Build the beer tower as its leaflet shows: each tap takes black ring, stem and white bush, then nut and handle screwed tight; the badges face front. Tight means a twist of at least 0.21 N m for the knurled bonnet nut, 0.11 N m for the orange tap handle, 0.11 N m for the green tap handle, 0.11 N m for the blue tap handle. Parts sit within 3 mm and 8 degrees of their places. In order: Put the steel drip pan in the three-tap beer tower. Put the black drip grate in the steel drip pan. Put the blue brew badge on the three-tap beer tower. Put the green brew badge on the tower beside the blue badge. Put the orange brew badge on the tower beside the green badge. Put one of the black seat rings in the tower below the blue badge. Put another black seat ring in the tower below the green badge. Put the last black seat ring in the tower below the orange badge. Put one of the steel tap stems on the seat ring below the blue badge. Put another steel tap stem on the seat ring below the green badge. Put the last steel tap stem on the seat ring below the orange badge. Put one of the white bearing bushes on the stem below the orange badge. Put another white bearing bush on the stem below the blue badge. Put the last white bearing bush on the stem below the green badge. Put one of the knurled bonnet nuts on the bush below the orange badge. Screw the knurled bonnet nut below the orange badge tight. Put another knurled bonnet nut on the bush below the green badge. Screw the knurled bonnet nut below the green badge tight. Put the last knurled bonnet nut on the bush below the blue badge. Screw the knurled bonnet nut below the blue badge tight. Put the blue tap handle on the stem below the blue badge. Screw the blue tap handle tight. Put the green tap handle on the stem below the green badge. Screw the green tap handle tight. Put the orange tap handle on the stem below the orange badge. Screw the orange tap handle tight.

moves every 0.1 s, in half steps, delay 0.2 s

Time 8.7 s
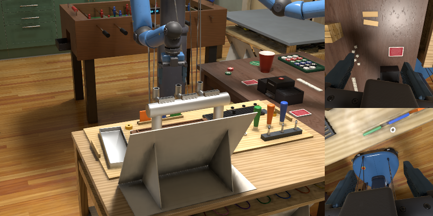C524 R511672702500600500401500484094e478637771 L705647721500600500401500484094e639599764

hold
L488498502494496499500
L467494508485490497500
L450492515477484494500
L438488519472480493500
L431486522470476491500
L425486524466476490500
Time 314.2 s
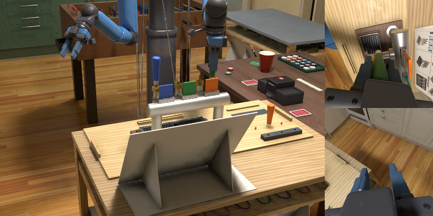C524 R401638687467564431410500543042e459642785 L543632640500600501503501400029e550593715

L415494493498482500500
L426498497500486502500
L443500500500488502500
L462500501498492500500
L478500500498496500500
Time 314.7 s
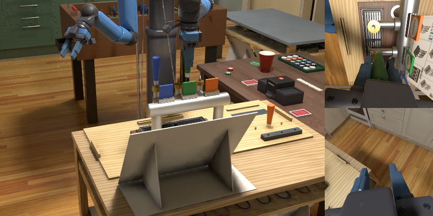C524 R401638688467564431410500543042e459642785 L520629637500600501521501402029e539584713

L488500500500498500500
L494500501
L496498501500498500500
hold
hold
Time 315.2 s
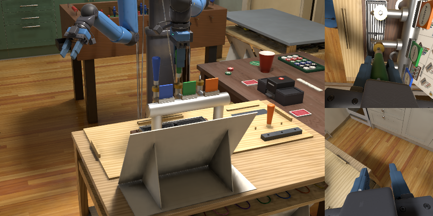C524 R401638687467564431410500543042e459642785 L515630637500600500524500403029e537583713

hold
hold
L502500502
hold
L502498502
hold
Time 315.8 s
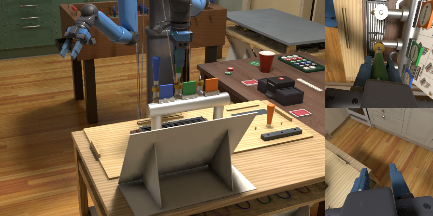C524 R401638687467564431410500543042e459642785 L515630637500600500525500403029e537583713

hold
hold
L500502500
L500506500
L500508500
L500510502
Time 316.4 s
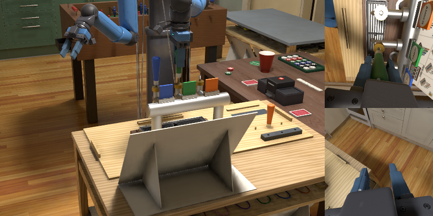C524 R401638687467564431410500543042e459642785 L515630637500600500525500403029e537583713

L500512502
L498510502
L498508500
hold
L500502502
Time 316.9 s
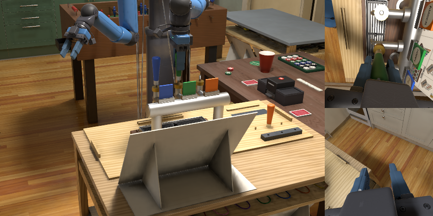C524 R401638687467564431410500543042e459642785 L515633637500600500525500403029e537584713

hold
hold
L500502502500544500500
L500502502500588500500
L500502502502602500500
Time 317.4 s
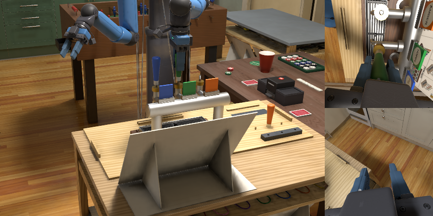C524 R401638687467564431410500543042e459642785 L515633637500600500512500401029e537584714

L500502502502604500500
L500502502500604500500
L500502502500604500500
L500502502502604500500
L500502502500602500500
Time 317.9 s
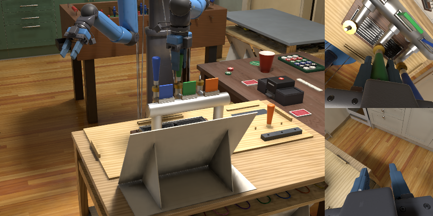C524 R401638688467564431410500543042e459642785 L515633637500600500424500435029e537584714

L500502502500602500500
L500502502500604500500
L500502502500604500500
L500502502500602500500
L500502502500602500500
